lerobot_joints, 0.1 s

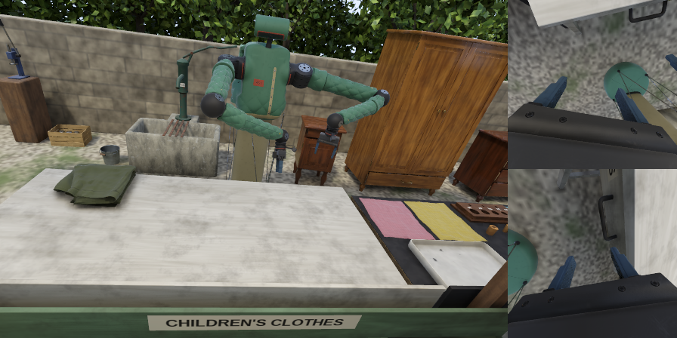R joints 81 10 -122 122 39 -83 37, 500 108 816, 46 0 -89, 89 0 46, 65. L joints 59 79 -79 136 73 -79 33, 490 365 944, 0 -4 -100, -42 -91 4, 90. Torso joints 762. Base. Camera 1838 -256 1565, -86 14 -48, 9 99 12
{"right_j1.pos": 81.3, "right_j2.pos": 10.0, "right_j3.pos": -122.1, "right_j4.pos": 122.4, "right_j5.pos": 39.1, "right_j6.pos": -82.8, "right_j7.pos": 36.5, "right_grip.pos": 59, "left_j1.pos": 59.1, "left_j2.pos": 79.3, "left_j3.pos": -78.9, "left_j4.pos": 136.4, "left_j5.pos": 72.7, "left_j6.pos": -78.7, "left_j7.pos": 33.3, "left_grip.pos": 82, "t1.pos": 762.2, "forward.pos": 0.0, "left.pos": 0.0, "turn_left.pos": 0.0}

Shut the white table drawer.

{"right_j1.pos": 82.8, "right_j2.pos": 13.0, "right_j3.pos": -120.7, "right_j4.pos": 125.9, "right_j5.pos": 42.7, "right_j6.pos": -82.2, "right_j7.pos": 36.1, "right_grip.pos": 61, "left_j1.pos": 59.1, "left_j2.pos": 79.3, "left_j3.pos": -78.9, "left_j4.pos": 136.4, "left_j5.pos": 72.7, "left_j6.pos": -78.7, "left_j7.pos": 33.2, "left_grip.pos": 82, "t1.pos": 761.9, "forward.pos": 0.0, "left.pos": 0.0, "turn_left.pos": 0.0}
